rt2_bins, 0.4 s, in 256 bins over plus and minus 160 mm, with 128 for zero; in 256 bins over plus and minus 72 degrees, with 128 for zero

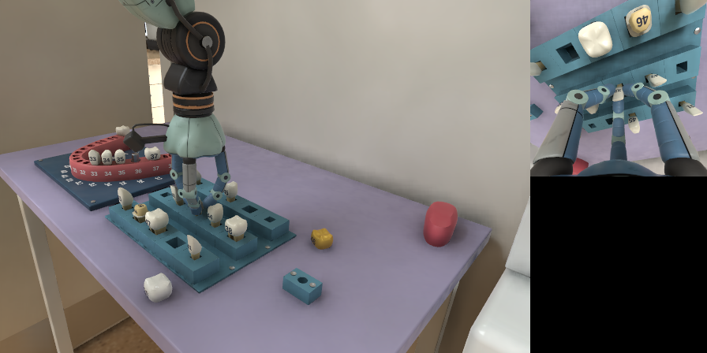R 422 -65 50, 1 0 -100, 78 63 1, 13, tips 0 -14 147, 12 8 147, -13 7 147. Base. Camera 94 -510 335, 68 62 -40, 68 -73 4

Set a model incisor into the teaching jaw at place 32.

0 128 128 146 128 128 129 255 128 128 128 128 127 128 129 128 128 128 128 128
